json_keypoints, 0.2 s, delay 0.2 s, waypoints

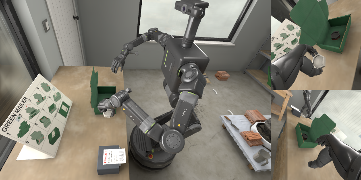R 389 -230 956, 20 28 -94, 53 77 34, 79, tips 15 0 124, 21 94 125, 4 94 125, -13 93 122, -28 94 107. L 459 192 934, 0 0 -100, -78 63 0, 52, tips 15 -13 124, 24 -80 125, 6 -80 125, -10 -42 56, -22 -42 51. Base. Camera 405 765 1624, -13 -74 -66, -99 10 9
{"right": {"points": [365.2, -263.9, 1068.7, 362.7, -268.5, 939.1, 415.1, -192.2, 972.9], "thumb": [15.0, 0.0, 124.2], "index": [20.6, 93.6, 125.1], "middle": [3.9, 93.5, 125.0], "ring": [-12.5, 93.5, 121.5], "little": [-27.5, 94.4, 107.3]}, "left": {"points": [458.8, 191.5, 1053.6, 430.9, 214.4, 933.6, 487.3, 169.0, 933.7], "thumb": [15.5, -12.6, 124.1], "index": [24.1, -80.0, 125.2], "middle": [6.2, -79.9, 125.4], "ring": [-10.0, -42.2, 56.2], "little": [-21.8, -41.6, 50.7]}, "base": [0.0, 0.0, 0.000]}

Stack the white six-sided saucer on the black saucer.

{"right": {"points": [365.8, -264.0, 1068.7, 362.9, -268.8, 939.0, 415.1, -191.4, 973.0], "thumb": [15.5, 0.2, 124.2], "middle": [4.1, 94.1, 125.0], "ring": [-12.5, 94.3, 121.4], "little": [-27.4, 95.3, 107.1]}, "left": {"points": [433.5, 99.2, 1053.8, 409.9, 115.0, 933.7, 457.5, 82.2, 934.0], "thumb": [16.3, -27.0, 122.5], "index": [23.5, -72.5, 124.5], "middle": [5.9, -72.9, 123.4], "ring": [-9.5, -41.0, 57.5], "little": [-20.7, -39.8, 51.9]}, "base": [0.1, 0.7, 0.000]}
